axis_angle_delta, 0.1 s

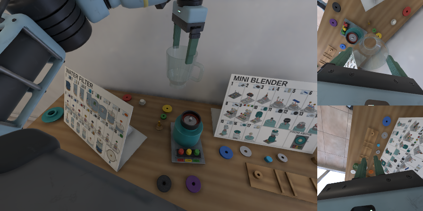R 460 -340 335, 0 0 -100, 76 65 0, 22. L 589 109 377, 0 1 -100, 80 60 0, 101. Base. Head 22 48. Camera 192 30 557, 62 25 -74, 37 -93 0

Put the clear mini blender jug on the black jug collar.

right position: 0.1 0.6 -0.5; rotation: 0.73 0.53 -0.44 2.3; gripper: 6.2
left position: -0.4 -0.5 -0.2; rotation: 0.00 0.00 1.00 2.5; gripper: 9.6
base: 0.0 0.0 0.0
